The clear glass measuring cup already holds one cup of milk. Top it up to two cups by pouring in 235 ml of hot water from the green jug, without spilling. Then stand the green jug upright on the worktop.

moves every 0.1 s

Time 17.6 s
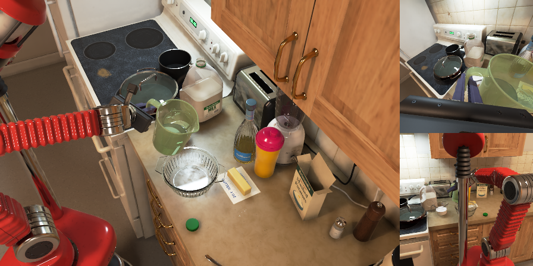C547 R456716485524557579582532452009

R466487543506493510500
R468490545506494510500
R470493546506495511500
R472496546506495511500
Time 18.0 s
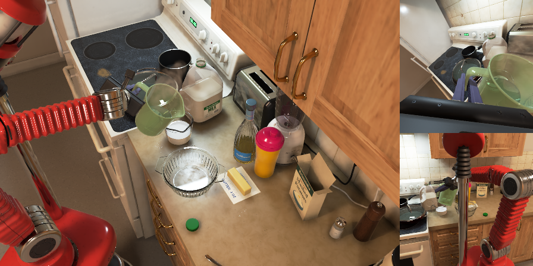C547 R442713504508552585578550462009

R475500546506495511500
R480504544505497510500
R484508540504498509500
R489510534504498508500
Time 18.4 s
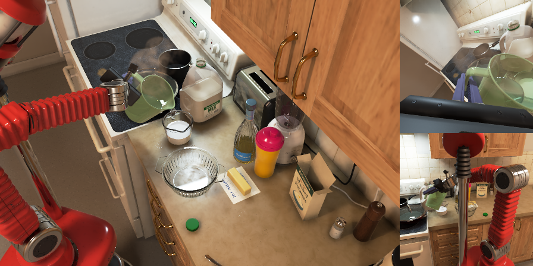C547 R434716522495546589571564471009

R492511529503499507500
R495510523502500505500
R497509518501500503500
R498507513500500502500
